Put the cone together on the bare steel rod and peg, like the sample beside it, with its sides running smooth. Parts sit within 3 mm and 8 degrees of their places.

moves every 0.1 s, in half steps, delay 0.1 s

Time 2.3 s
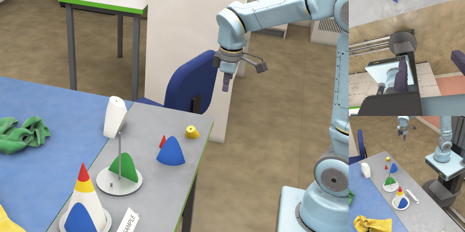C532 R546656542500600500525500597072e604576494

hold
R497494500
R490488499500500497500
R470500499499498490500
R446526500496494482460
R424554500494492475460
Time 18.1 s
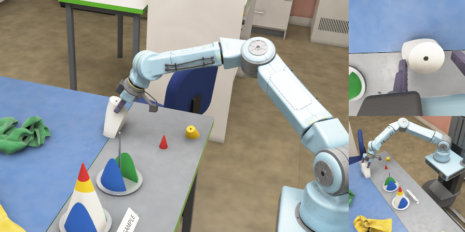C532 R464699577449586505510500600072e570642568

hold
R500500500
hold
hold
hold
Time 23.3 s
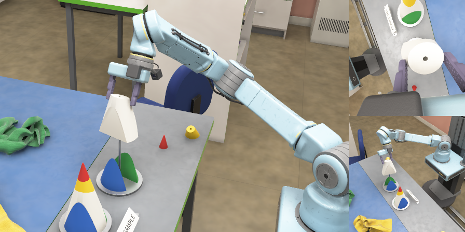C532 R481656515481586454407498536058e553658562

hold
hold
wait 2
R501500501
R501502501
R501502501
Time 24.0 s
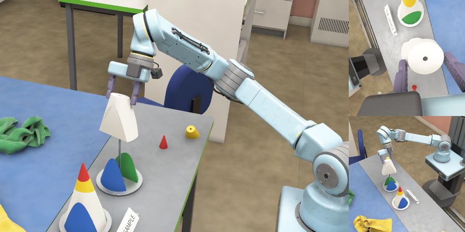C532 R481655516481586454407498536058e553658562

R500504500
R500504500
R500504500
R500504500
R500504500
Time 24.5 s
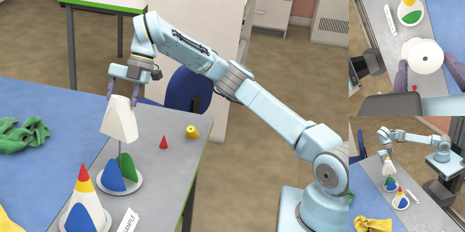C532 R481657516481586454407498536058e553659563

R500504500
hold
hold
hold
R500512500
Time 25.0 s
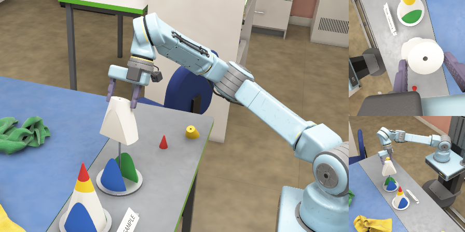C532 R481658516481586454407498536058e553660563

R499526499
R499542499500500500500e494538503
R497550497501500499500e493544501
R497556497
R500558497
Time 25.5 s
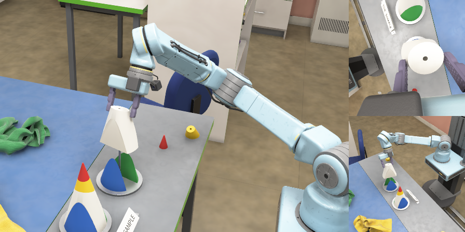C532 R481666515481587454407499536058e553667564

R500572497
R499580499499500501500
R500582497e506578500
R500576497499498501500e504576496
R500564497e501562493
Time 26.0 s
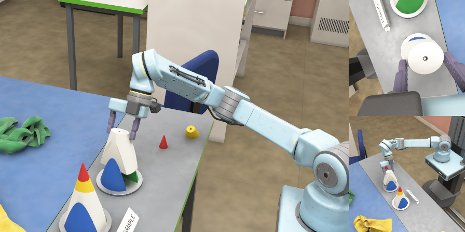C532 R481685516480587454407498537058e555684565

R500544497e500546492
R500530497
R500522497
R500510497
hold
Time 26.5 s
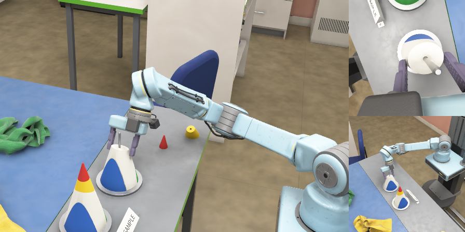C532 R480697516480586454407498536057e555696564

hold
R499502499499500499512
hold
R499502499
hold
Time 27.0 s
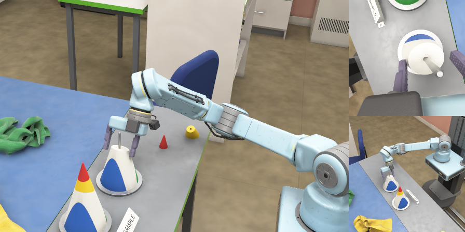C532 R480697515481586453407499537070e555696564

R499500499
R501496499501500501500
R504482501
R507466504
R517466520507502499500
R534482540517504494500e525458526
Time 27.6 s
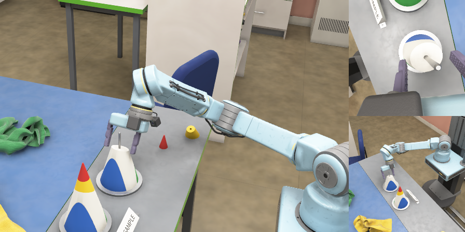C532 R481694516480586454407498536070e556693565

R552494564525506489488e545448537
R569500584534508483500e559438543
R579500596538508482500e572426547
R580502598540508483500e576426540
R585504599541508482500e578424533
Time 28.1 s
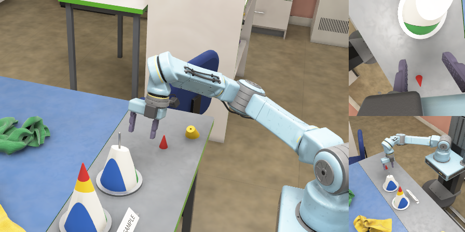C532 R496692533488597478409498542058e569678575

R583504598541508479500e576430526
R582520596540508477500e569446519
R583542598540508477500e568468517
R578560589535508479500e558498516
R569572578531506480500e548518514
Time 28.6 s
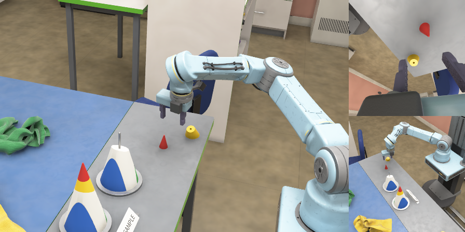C532 R519697560507598516413498548058e589663582

R551562557523504486500e533522510
R530538533514502492500e517518506
R511518514507500496500e508508503
Re500502500
R500502500
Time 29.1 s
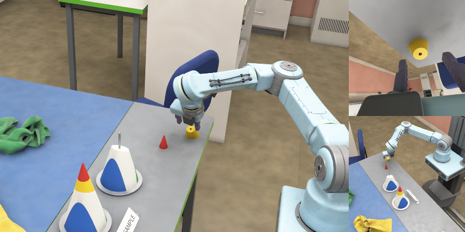C532 R531710574519592533414499551058e597667584

hold
hold
R503502503500502500500
R506508506
R506522511
R504536513
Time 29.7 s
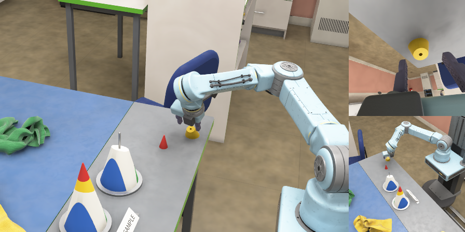C532 R532711574519592533415499552058e598667584

R504542516
R504540516
R504528513
R501514507
hold
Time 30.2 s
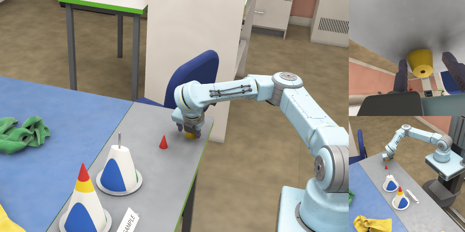C532 R533721578519592533415499552058e600677585

R500502500
R500500500500500500482
Re500506500
hold
hold
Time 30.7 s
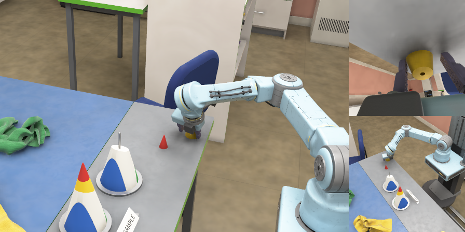C532 R533721578519592533415499552044e600679585

R500500500500500500494
hold
hold
R500494500
R500486500
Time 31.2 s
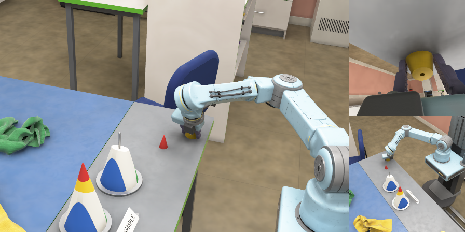C532 R533721578519592533415499552043e600679585

R500474500
R500466500
R500468500
R500480500
hold
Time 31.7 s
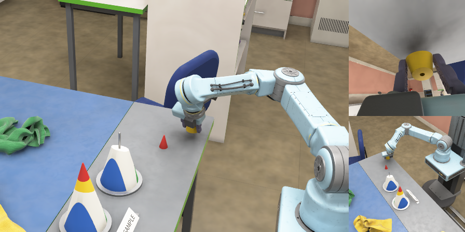C532 R533715578519592533415499552043e600672585

hold
hold
R496490496
R487478487499500501500e489482497
R470450467496500504500e472462491
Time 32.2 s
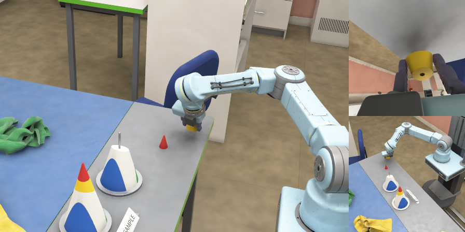C532 R532713578519592533415499552043e600670585

R455424449492500506500e455434483
R439408431489500506500e441420474
R429402418487500507500e431418464
R425404414486500508500e429422457
R425404411486500508500e429428452
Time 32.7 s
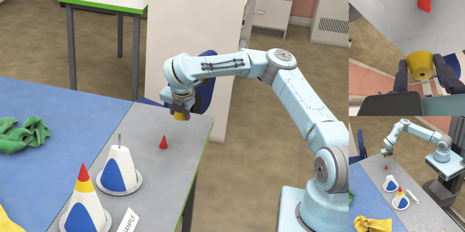C532 R519693563515596525415499552043e587653579

R424422412486500508500e427450452
R425448414486500508500
R424472412486500508500
R425490411486500508500
R425500411486500508500e422520456
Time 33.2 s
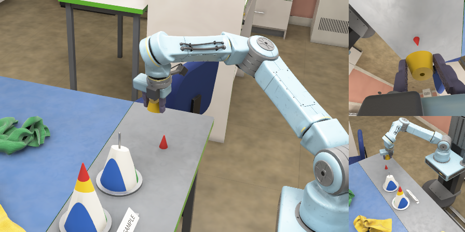C532 R499675538507599512415499552043e567641566

R428502416487500507500e428526456
R435502423489500508500e434522456
R445500436490500507500e448520462
R466500460493500504500e469512474
R484502482e486506489
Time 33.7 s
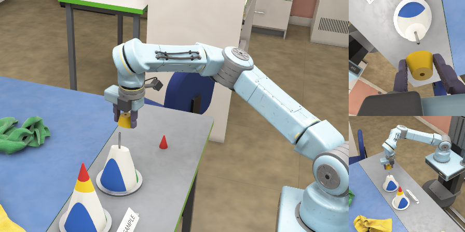C532 R480674517500600501414500552043e548646554

R496500493e497502497
R499500499
hold
hold
R499502499500500503500
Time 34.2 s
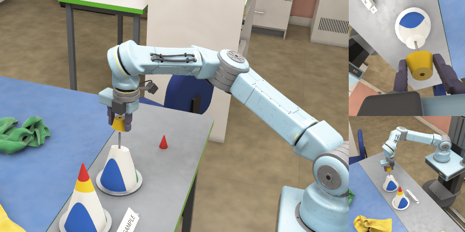C532 R478675514500600499414500552043e546646552

R499506499
R499512499
R500518500
R500518500
R500516500
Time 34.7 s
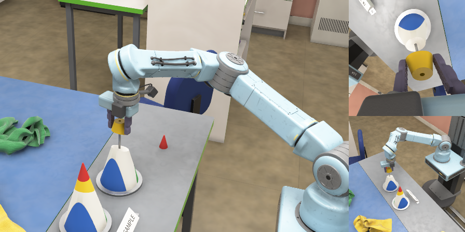C532 R478678514498600499415499552043e546648553

hold
R500502500
hold
hold
R500510500
R500522500
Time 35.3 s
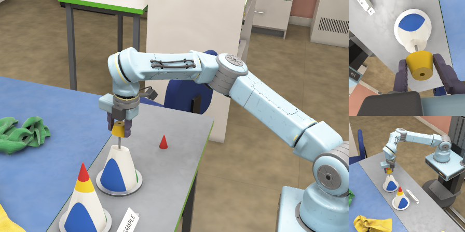C532 R478679514498600499415499552043e546650553

R500532500
R500536500
R500532500
R500528500
R500520500e499522504
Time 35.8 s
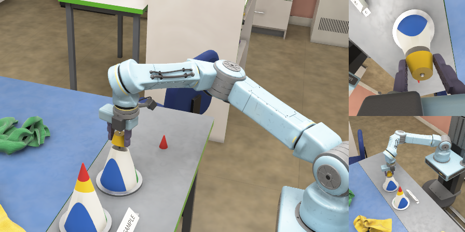C532 R478688514498600499415499552043e546656555

R500514500e497520503
R501508499
hold
R500500500
hold
R500500500500500500512
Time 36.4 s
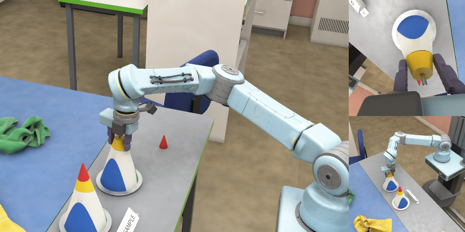C532 R478691514498600499415499552043e545659556

hold
hold
hold
hold
R500496500
R501488499
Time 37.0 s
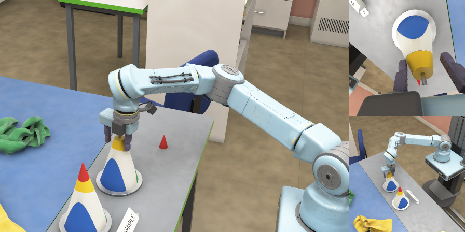C532 R478690514498600499415499552055e545659556

R504466501
R508448509
R520456528500498500500
R532476550500494500485
R546492575500492500500e555510550
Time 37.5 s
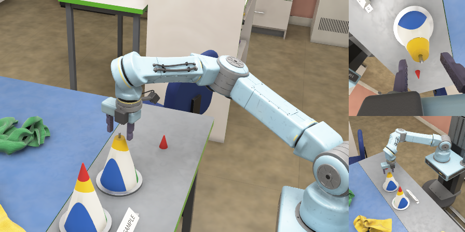C532 R480682516498600499414499551055e548652556

R556506588500492500500
R559532596500492500500
R561554598500492500500
R559574593499492499500e571582554
R559584591499492499500e568596545
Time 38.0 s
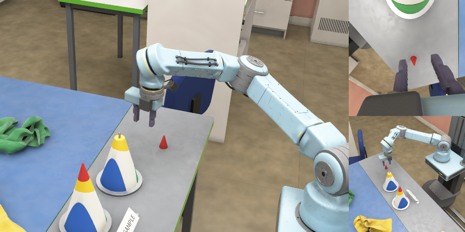C532 R495687540498600500411498545040e567660572

R554586585501492499500
R545576571503494500500
R527550541500496500500e534556511
R514526523500498500500e514540503
R504508507
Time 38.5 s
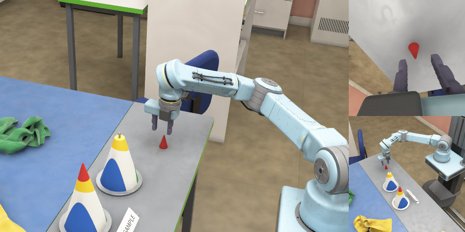C532 R508707560498600499408499539040e583682581

hold
hold
hold
R501506501
R503514503
R500528503501500499500
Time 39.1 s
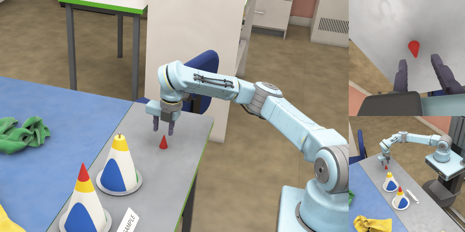C532 R508709561498600500408499539040e583685581

R497542500
R496550499e497554492
R496548501e496554490
R496534501e497540492
R499518501
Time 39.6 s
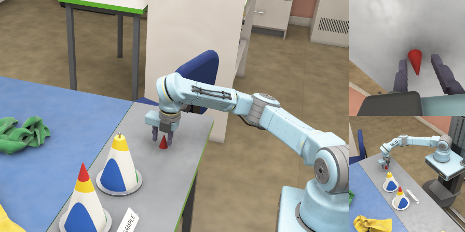C532 R508719562499600500408499539040e583695579

R499506501
hold
hold
R500500500500500500482
hold
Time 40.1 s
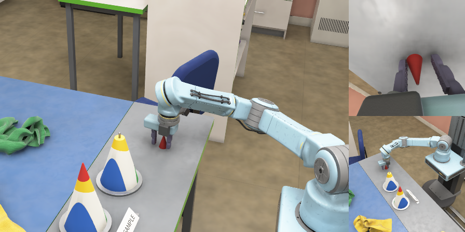C532 R507722562499600500408499539040e582698578

hold
hold
hold
R500500500500500500495
R500498500
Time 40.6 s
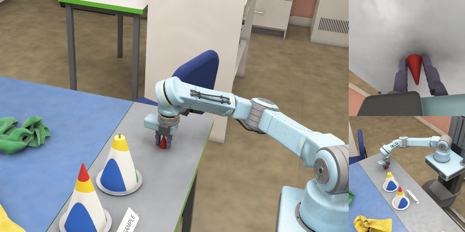C532 R507722562499600500408499539025e582698578

R500494500
R500486500
R500474500
R500466500
R500472500
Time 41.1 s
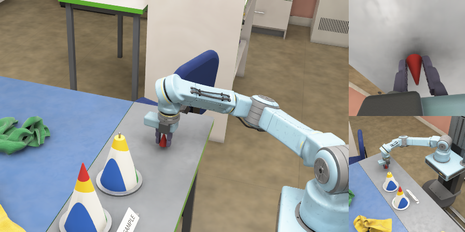C532 R507718562499600500408499539025e582694579

R499482501
hold
R500498500
hold
hold
R497490494
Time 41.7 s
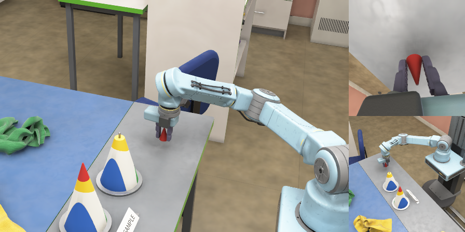C532 R507714562499600500408499539025e582690580

R492478486
R476452467500504500500e470458493
R462426448499506501500
R449408426500506500500
R444402415500508500500
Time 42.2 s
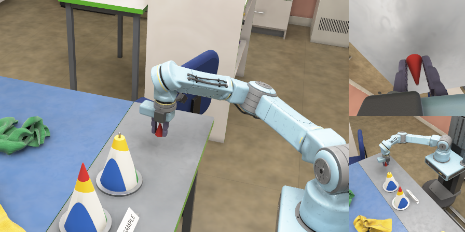C532 R502704555499600500409499541025e576680578

R437400408500508500500e424402449
R437402408499508501500
R437412408499508501500
R441428412501508501500
R448460422501508501500e444462438
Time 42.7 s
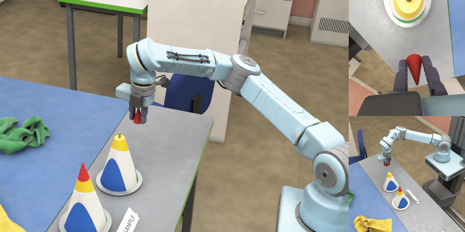C532 R484676528498600499412499548025e553649559

R458490435499506501500e452492452
R473512459499504501500e469510474
R486518477
hold
hold
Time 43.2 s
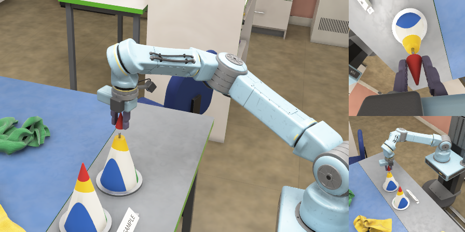C532 R476675515498600500415498552025e545649552

R500500500
hold
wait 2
R499504499
R499508499499500499500
R499514499
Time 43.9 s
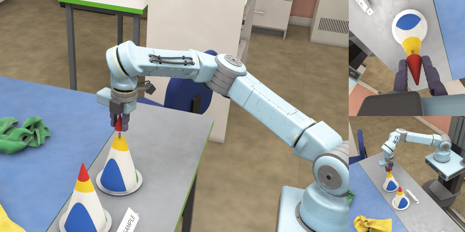C532 R476676515498600499414498552025e545650552

R500520500
R500522500
R501522499
R500520500
R500516500
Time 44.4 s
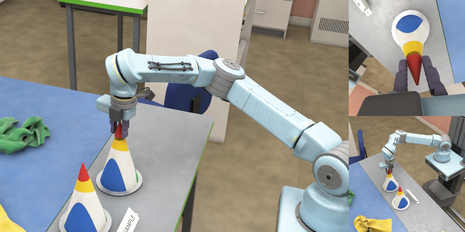C532 R476681515498600499414499552025e545653553

R500508500
R500502500
hold
hold
R500500500500500500512
hold
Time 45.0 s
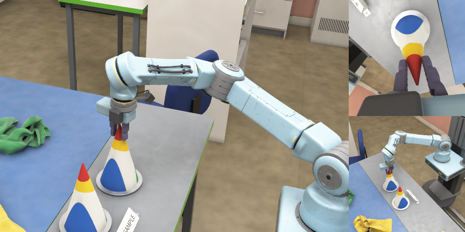C532 R476683515498600499414499552025e544655554

hold
hold
hold
R501496499
R501488499
R501468499
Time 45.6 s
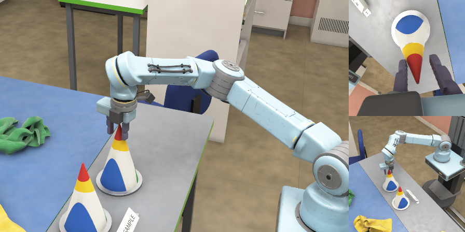C532 R476682515498600499415499552037e545655554

R504452499
R514440497e511458494
R528436494500500500534
R551430489
R572432485
